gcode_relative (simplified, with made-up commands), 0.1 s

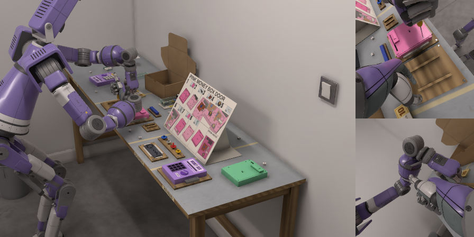R 380 -17 166, -76 65 4, 65 76 8, 0, tips 66 95 80, 23 44 59, 5 42 51, -13 41 48. L 530 81 68, -5 57 -82, -8 82 57, 18, tips 15 -24 124, 15 -70 125, 7 -43 74, -10 -40 66. Base. Camera -324 -2287 1122, 40 81 -44, 90 -44 0

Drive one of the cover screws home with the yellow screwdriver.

T2 G91 G1 X0.0 Y0.0 Z0.0 A0.0 B0.0 C0.0 S18.0
